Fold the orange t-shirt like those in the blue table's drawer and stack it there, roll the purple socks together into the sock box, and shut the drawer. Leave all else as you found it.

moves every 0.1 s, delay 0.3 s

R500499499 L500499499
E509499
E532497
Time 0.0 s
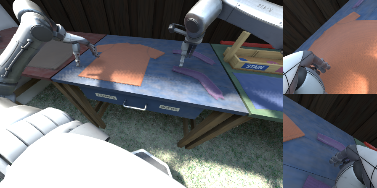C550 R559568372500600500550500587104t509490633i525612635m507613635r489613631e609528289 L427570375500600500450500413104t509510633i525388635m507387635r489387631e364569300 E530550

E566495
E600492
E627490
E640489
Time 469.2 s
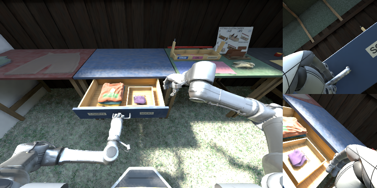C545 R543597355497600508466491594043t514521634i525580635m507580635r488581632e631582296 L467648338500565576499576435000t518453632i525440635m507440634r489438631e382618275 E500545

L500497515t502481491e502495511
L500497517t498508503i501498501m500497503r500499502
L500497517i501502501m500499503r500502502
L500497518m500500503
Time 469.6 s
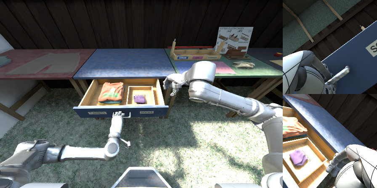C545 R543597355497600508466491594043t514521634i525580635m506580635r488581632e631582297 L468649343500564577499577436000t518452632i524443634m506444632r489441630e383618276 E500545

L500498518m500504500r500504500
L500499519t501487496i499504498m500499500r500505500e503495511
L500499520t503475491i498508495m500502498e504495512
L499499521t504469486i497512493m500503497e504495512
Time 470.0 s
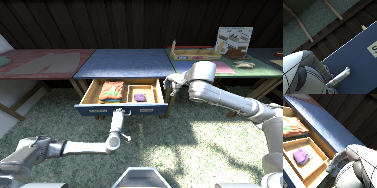C545 R543597355497600508466491594043t514521634i525580635m506580635r488581632e631582297 L468648350500564577499577436001t516462635i525444636m506444635r489442632e383616280 E500545

L500497521t503472488e504495511
L500496521t503475489i498511495e504495511
R500499498 L500496521t503475489e505495511
L501496521t503475489e505495512
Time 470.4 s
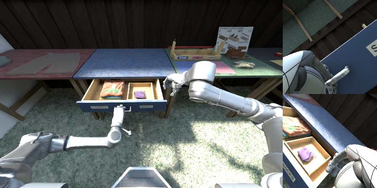C545 R543597355497600508466491594043t514521634i525580635m507580635r488581632e631582296 L468649357500564577499577436000t518456633i524446634m506446633r489447632e385614284 E500545

L501496522t503475489e505495512
L501496522t503475489e505495512
L501495522t503475489e506495512
L501496522t504482492i499508496m500500501e506495511
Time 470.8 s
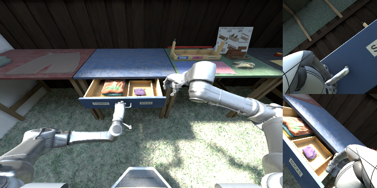C545 R543597355497600508466491594043t514521634i525580635m507580635r488581632e631582296 L468649367500564577499577436000t518455633i523446634m506447632r489447632e386613288 E500545

L501496522t502490496i500503499m500498501e507495511
L501496522t500499499i501498501m500495502e507495512
L501496522t500500499i501497501e507496512
L501497522t501496499i501499500m500497501e508496511
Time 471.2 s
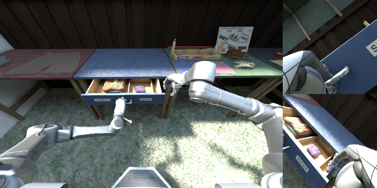C545 R543597355497600508466491594043t514521634i525580635m506580635r488581632e631582296 L468649377500564577499577436000t518456633i524446634m506447633r489447632e388611292 E500545

L501497521t503485495i499506497m500499500e508496511
L500498521t505474490i498512495m500502499e508496511
L500498521t505473489i498511495m500503499e508496511
L500497521e509496510
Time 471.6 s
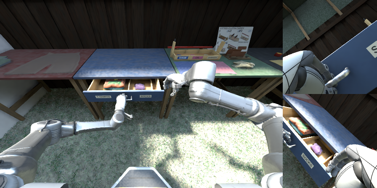C545 R543597355497600508466491594043t514521634i525580635m506580635r488581632e631582296 L468648386500564577499577436000t517459633i525444634m506446633r489447632e391610296 E500545

L501496519t503475489i497511495e509496510
L501495518t502476489i496510495m500502499e509496510
L501496518t502476489e508496510
L501496517t503476489e509497510
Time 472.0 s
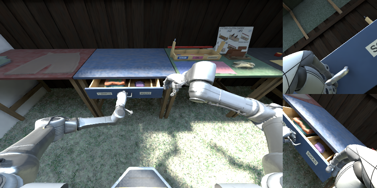C545 R543597354497600508466491594043t514521634i525580635m506580635r488581632e631582296 L468649394500564577499577436000t518455633i526447634m506447633r489447632e394608300 E500545

L501496516t503475489i498512495e509497509
L501496515t505476489i499511495e509497508
L501496515t504482493i500508497m500500499e509497508
L501495514t502491496i501503499m500498501e508497508
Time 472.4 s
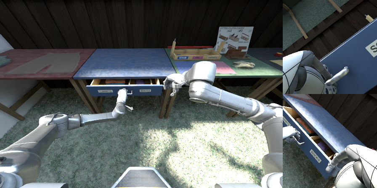C545 R543597354497600508466491594043t514521634i525580635m506580635r488581632e631582296 L468649402500564577499577436000t518455633i523446634m506447633r489447632e397607303 E500545

L501495513t500500499i501497500m500495502e508497508
L501496511t500501500i501497501e508498507
L501497509t501497499i500498500e507498506
L500498506t503485495i499506498m501500500
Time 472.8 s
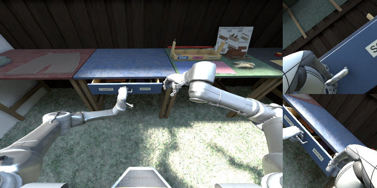C545 R543597354497600508466491594043t514521634i525580635m507580635r488581632e631582296 L468649409501564577499577436000t517456633i525446634m506446633r489447632e400606306 E500545

Lt505474490i497512495m500503499
Lt505473489i497512495
hold
Li498511495
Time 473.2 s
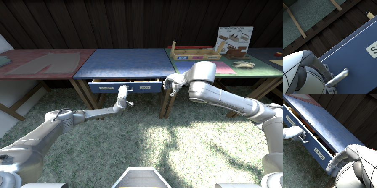C545 R543597354497600508466491594043t514521634i525580635m507580635r488581632e631582296 L468649413500564577499577436000t517457633i525446634m507445633r489447632e402605308 E500545

Lt502476490i498512495
L500496502t503476489
L500496505t503475489m500502499
L500496508t503475489i499512494
L501496509t504479491i500510495m500501499
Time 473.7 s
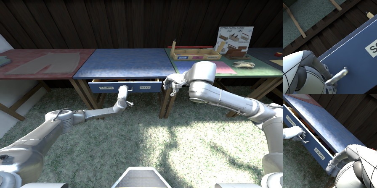C545 R543597354497600508466491594043t514521634i525580635m506580635r488581632e631582296 L468649413501564577499577436000t518455633i523446634m506447633r489447632e402605308 E500545

L501496507t502488495i500505497m500499500
Lt501497498i500499500m500496501
Lt500501500i500497501m500496502
hold
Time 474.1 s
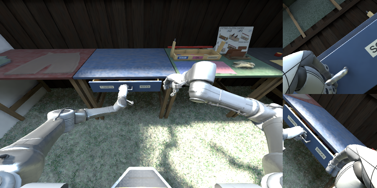C545 R543597354497600508466491594043t514521634i525580635m506580635r488581632e631582296 L468649416500564577499577436000t518455633i525446634m506447633r489447632e404605309 E500545

Lt501495499i499500500m500499501
Lt503483494i498507497m500503499
L500499503500500500500t505474489i497513494m500506497
L500498512t505474489
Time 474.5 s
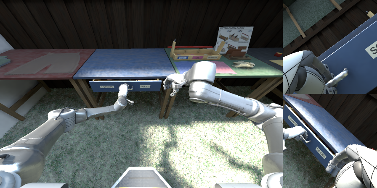C545 R543597354497600508466491594043t514521634i525580635m506580635r488581632e631582296 L468648417501564577499577436000t517458633i525444635m506443634r489447632e404605310 E500545

L500496520
L500496523499499500500t502476490i498512495
L500495518t502476490
L500495508t502476489i497512495
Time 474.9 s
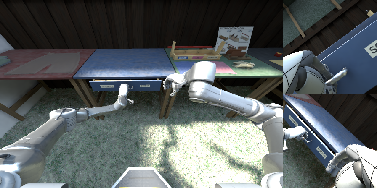C545 R543597354497600508466491594043t514521634i525580635m506580635r488581632e631582296 L468649420501564577499577436000t518454633i524445634m506447633r489447632e406605310 E500545

L500495501500500499500t502476489i496511495
Lt503483493i497507497m500501500
Lt502491497i499503499m500498501
Lt500501500i500498501m500496502
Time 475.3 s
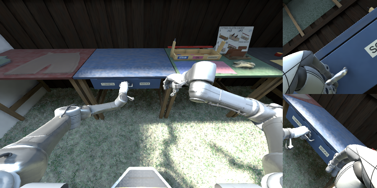C545 R543597354497600508466491594043t514521634i525580635m506580635r488581632e631582296 L468649426500564577500577436000t518454633i525446634m506447633r489447632e410604313 E500545

hold
hold
Lt503487496i499505498m500502499
Lt505476490i498511495m500505497
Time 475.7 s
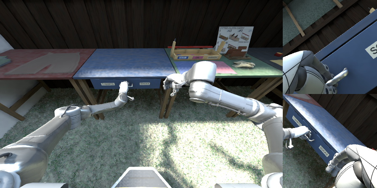C545 R543597354497600508466491594043t514521634i525580635m506580635r488581632e631582296 L468648426501564577500577436000t517456634i525445635m506445634r489447632e410604313 E500545

L500499499500500500500t506472488i497513494m500506497
Lt505475489i497511495
Lt505477489i497510495
hold
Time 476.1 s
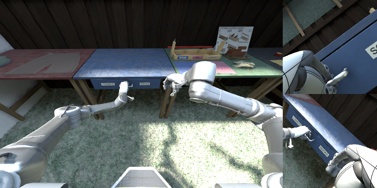C545 R543597354497600508466491594043t514521634i525580635m506580635r488581632e631582296 L468648426501564577500577436000t518456633i525446634m506445634r489447632e410604313 E500545

Lt505478489i499510495
L500496500t503486494i500506497m499500500
L500496501t501495497i500500499m500498501
L500496502t500503500i500496501m500496502
L500496503
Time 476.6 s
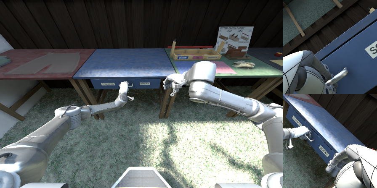C545 R543597354497600508466491594043t514521634i525580635m506580635r488581632e631582296 L468649426501564577500577436000t518454632i525446634m507447633r489447632e411604313 E500545

L500497502
Lt502488496i499505498m500502499
Lt505476491i497511495m500505497
Lt506472489i497513495m500506497
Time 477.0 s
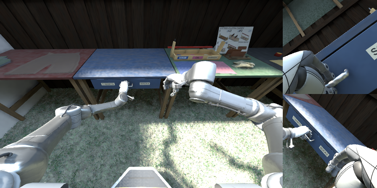C545 R543597354497600508466491594043t514521634i525580635m506580635r488581632e631582296 L468648427501564577500577436001t517460633i526442635m506443634r489447632e411604314 E500545

hold
hold
L500496500i497511495
L500496502
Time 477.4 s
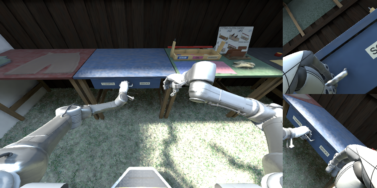C545 R543597354497600508466491594043t514521634i525580635m506580635r488581632e631582296 L468648427501564577500577436000t518455632i525446634m507446633r489447632e411604313 E500545

L500495503i496511495
L500495502i496510495
L500496501t503484494i497506497m499500500
Lt501493498i499502499m500498501
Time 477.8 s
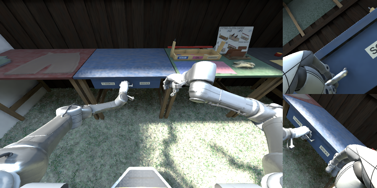C545 R543597354497600508466491594043t514521634i525580635m507580635r488581632e631582296 L468649428501564577500577436000t518454632i526447634m507447633r489447632e412604314 E500545

Lt500501500i500497501m500496502
hold
hold
L499498500t501492498i500502500m500501500
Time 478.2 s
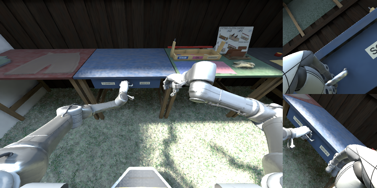C545 R543597354497600508466491594043t514521634i525580635m506580635r488581632e631582296 L468648429501564577500577436000t518456633i525446634m506446633r489447632e412604314 E500545

L499499501t504482494i498508497m500504498
L500498502t506472489i497513494m499506497
L500498503
Lt504482493i499506497m500501499
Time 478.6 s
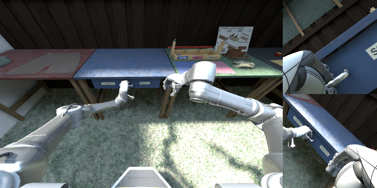C545 R543597354497600508466491594043t514521634i525580635m506580635r488581632e631582296 L468648429501564577500577436000t517459633i525444635m507443635r489447632e412603314 E500545

Lt502491497i500501499m500498501
Lt500499500i500497501m501495502
Lt500499500i500497501
L499496501
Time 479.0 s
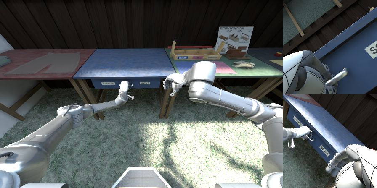C545 R543597354497600508466491594043t514521634i525580635m506580635r488581632e631582296 L468649429501564577500577436000t518455633i525446634m506447633r489447632e413604314 E500545

L499497502t503487495i499505498m500500501
L499497503t505476490i498511495m500503498
Lt506471488i497513494m500504498
L499496504
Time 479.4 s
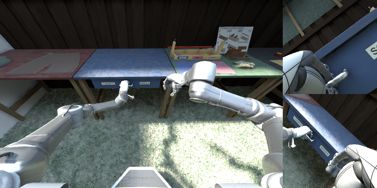C545 R543597354497600508466491594043t514521634i525580635m506580635r488581632e631582296 L468648430501564577500577436000t517460634i525443635m506445633r489447632e413603315 E500545

Lt505474489
Lt503474489
Lt503473489
Lt503473489
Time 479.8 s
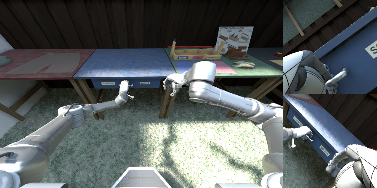C545 R543597354497600508466491594043t514521634i525580635m507580635r488581632e631582296 L468649430501564577500577436000t518456633i524447633m507448632r489447632e414604315 E500545

Lt503474489m499500500
L499495500t502480493i499506498m500498501r500498500
L499495498t500494498i500498500m500493502r500494500
L500494496t499503501i501492502m501491503r500492500
L500494495m500492503
L500496495t499506500i501492501m500488503r500493500
L499498496t499508499i500492500m500486502r500492500
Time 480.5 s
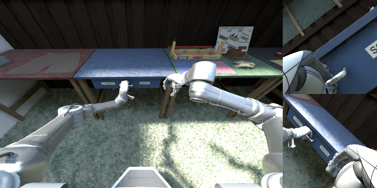C545 R543597354497600508466491594043t514521634i525580635m506580635r488581632e631582296 L468649430501564577500577436000t517456633i524446634m506447633r489446632e413604314 E500545

L499499497t499509499i500493500m500485501r500493500
L499500497t499505500m500487501
L499499498t500501500m500488501
L499499498t500500501i500497500m500488501r500497500
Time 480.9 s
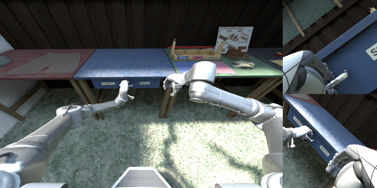C545 R543597354497600509466491594043t514521634i525580635m506580635r488581632e631582296 L468648429501564577500577436010t516464634i525437635m506437635r489435632e412604314 E500545

L499498498t499504500i500494500m500486501r500494500
L499499498t499507500i500492500m500484502r500492500
L500498498m500485502
L500498498
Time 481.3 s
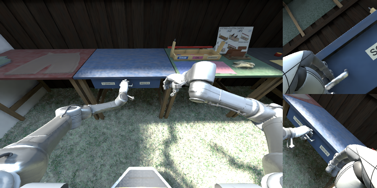C545 R543597354497600508466491594043t514521634i525580635m506580635r488581632e631582296 L468648427500564577500577436022t515469634i525432635m506429634r489431632e411604313 E500545

L499498498t500501500
L499498497t500501500i500499500r500499500
L499493492i500499500
L500488486m501496501e489496498
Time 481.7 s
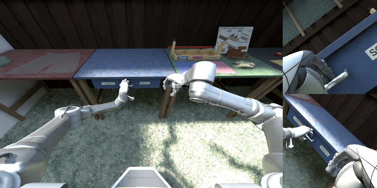C545 R543597355497600508466491594043t514521634i525580635m507580635r488581632e631582296 L468648426501564577500577436037t514475634i525424635m506420635r489423632e410604313 E500545

L500486482m500505500
L500486482m500509500
L499486483m500509499
Rt500498500i500502500m500503500r500503500 L500485483t499504500i500496500m500502499r500496500
